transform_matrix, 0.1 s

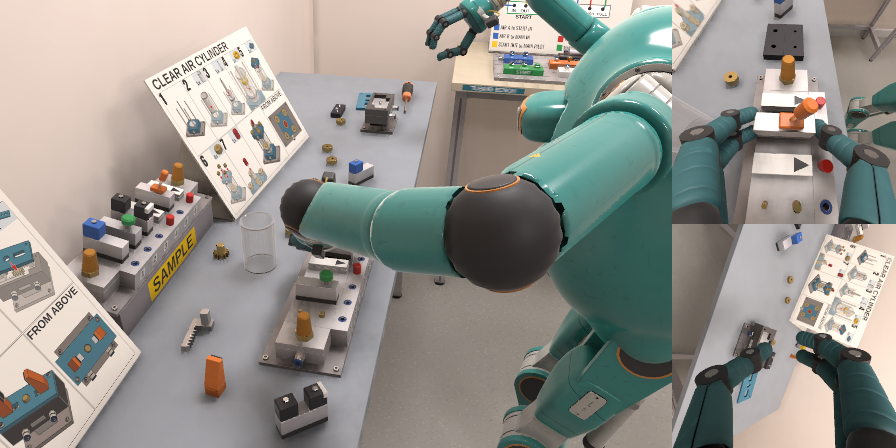R 454 -355 1074, 59 48 -65, 41 51 75, 26, tips 0 -22 145, 12 21 147, -12 21 147. L 415 266 912, 20 -69 -70, -97 -25 -3, 56, tips 0 37 145, 12 -36 146, -12 -35 146. Base. Camera 60 968 1438, 38 -76 -53, -90 -45 0
right matrix: -0.697 0.413 0.586 0.454 0.710 0.512 0.483 -0.355 -0.100 0.753 -0.650 1.074; gripper: 0.026; thumb: 0.000 -0.022 0.145; index: 0.012 0.021 0.147; middle: -0.012 0.021 0.147
left matrix: 0.152 -0.968 0.202 0.415 -0.681 -0.250 -0.688 0.266 0.716 -0.033 -0.697 0.912; gripper: 0.056; thumb: 0.000 0.037 0.145; index: 0.012 -0.036 0.146; middle: -0.012 -0.035 0.146
base: 0.000 0.000 0.000

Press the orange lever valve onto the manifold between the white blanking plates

right matrix: -0.697 0.413 0.586 0.455 0.710 0.512 0.483 -0.355 -0.100 0.753 -0.650 1.074; thumb: 0.000 -0.021 0.145; middle: -0.012 0.020 0.147
left matrix: 0.156 -0.968 0.198 0.414 -0.683 -0.251 -0.686 0.267 0.714 -0.028 -0.700 0.900; gripper: 0.041; thumb: 0.000 0.010 0.138; index: 0.012 -0.014 0.142; middle: -0.012 -0.013 0.141
